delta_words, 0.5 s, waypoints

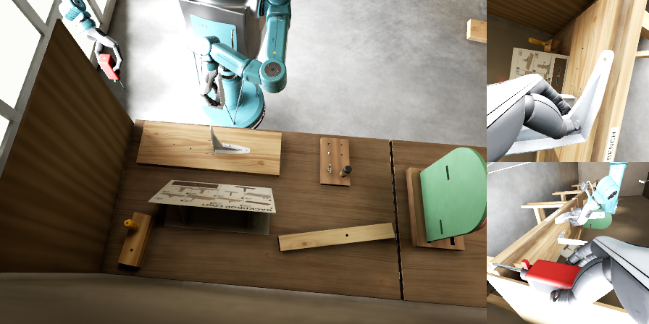R -506 1033 754, -7 72 -69, 99 -2 -11, 36, tips 16 19 124, 22 70 125, 5 71 125. L -104 1153 675, 42 88 -24, 50 0 87, 5, tips 16 -35 125, 16 -55 126, 4 -54 125. Base. Camera 1294, 1 94 33, 100 -1 0

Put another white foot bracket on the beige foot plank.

R right 1 up 1 tipaway 0 close 15t502534489i499478493m500489496 L right 1 tipaway 0 close 5t501479492i503521491m500503499 B502467518
